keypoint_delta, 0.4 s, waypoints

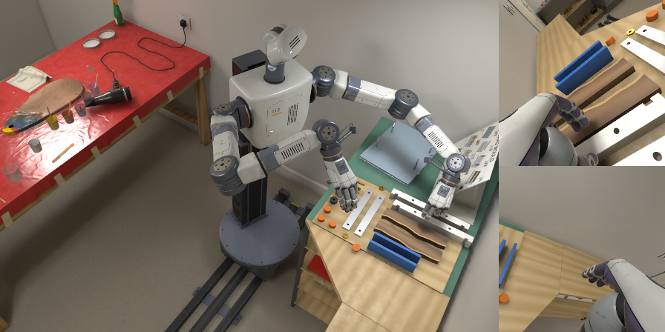R 302 1074 856, 0 100 0, 53 0 -85, 96, tips 15 -12 123, 21 106 124, 4 106 125, -13 107 122, -28 104 102. L 716 1369 1003, 0 100 0, 57 0 82, 38, tips 15 -21 124, 24 -73 125, 7 -73 125, -10 -41 66, -21 -39 60. Base. Camera 2296, 1 74 67, 100 -1 0

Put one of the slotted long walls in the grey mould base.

R500501500 L521501483503500503497500496t500500500i500501500m500500500r500501500l499500500 B500500500
